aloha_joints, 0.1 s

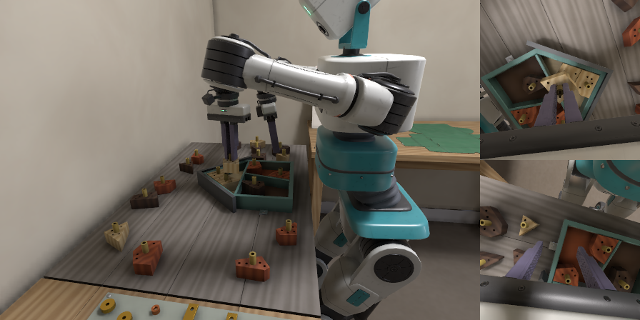R joints 96 47 -90 133 -74 92 -100, 273 -159 109, -17 -1 -99, -10 100 1, 72. L joints 108 15 -100 98 107 -83 -29, 408 13 134, 0 1 -100, 94 -33 0, 13. Torso joints 330. Base. Camera 235 804 452, 17 -91 -38, -99 -16 -4
[1.886, 0.263, -1.747, 1.714, 1.862, -1.447, -0.503, 0.10, 1.683, 0.819, -1.573, 2.316, -1.288, 1.598, -1.737, 0.56, 0.330, 0.000, 0.000, 0.000]

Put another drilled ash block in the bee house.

[1.850, 0.145, -1.733, 1.623, 1.840, -1.439, -0.657, 0.00, 1.680, 1.016, -1.579, 2.412, -1.304, 1.645, -1.911, 0.56, 0.330, 0.000, 0.000, 0.000]
